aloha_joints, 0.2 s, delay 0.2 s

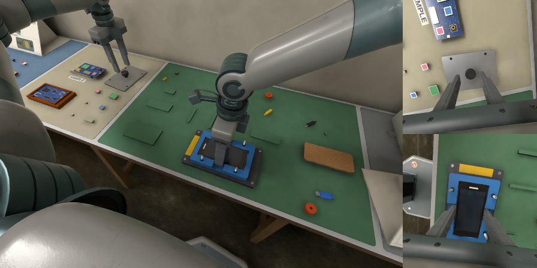R joints 117 -8 -118 109 109 -53 7, 418 129 38, 0 1 -100, 99 13 0, 68. L joints 111 69 -121 69 101 -83 -91, 583 678 64, 0 0 -100, 100 2 0, 48. Torso joints 577. Base. Camera 120 39 513, 54 30 -79, 48 -88 0
[1.945, 1.199, -2.106, 1.205, 1.758, -1.443, -1.589, 0.38, 2.045, -0.135, -2.052, 1.908, 1.906, -0.931, 0.118, 0.53, 0.577, 0.000, 0.000, 0.000]

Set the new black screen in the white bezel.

[1.946, 1.199, -2.106, 1.205, 1.758, -1.443, -1.589, 0.38, 2.044, -0.137, -2.055, 1.909, 1.906, -0.933, 0.120, 0.51, 0.577, 0.000, 0.000, 0.000]
